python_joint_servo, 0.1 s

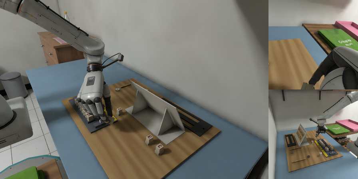R joints 20 14 115 -66 78 126, 466 -314 78, 19 -21 -96, -74 -67 0, 5, tips 21 47 176, 22 85 178, 9 62 94, -14 58 83, -30 58 75. Torso joints 424. Base. Camera 248 -809 511, 51 71 -49, 81 -58 0
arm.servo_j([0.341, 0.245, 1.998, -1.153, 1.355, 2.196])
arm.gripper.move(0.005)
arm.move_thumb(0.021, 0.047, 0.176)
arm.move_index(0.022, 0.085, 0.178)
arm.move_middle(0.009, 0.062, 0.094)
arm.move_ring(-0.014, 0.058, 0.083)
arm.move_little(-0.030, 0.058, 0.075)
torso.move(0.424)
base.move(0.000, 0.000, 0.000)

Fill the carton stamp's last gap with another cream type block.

arm.servo_j([0.411, 0.343, 1.828, -1.079, 1.560, 1.921])
arm.gripper.move(0.000)
arm.move_thumb(0.022, 0.059, 0.173)
arm.move_index(0.024, 0.073, 0.174)
arm.move_middle(0.009, 0.063, 0.090)
arm.move_ring(-0.014, 0.059, 0.080)
arm.move_little(-0.030, 0.059, 0.072)
